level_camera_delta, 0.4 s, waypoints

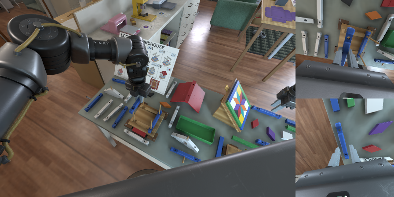R 720 617 385, 0 100 0, -48 0 -88, 30. L -43 533 382, 0 100 0, 88 0 -48, 17. Base. Head -12 54. Camera 692, 0 81 59, 100 0 0

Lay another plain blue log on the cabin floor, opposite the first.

R503508502 L499564498500499500492
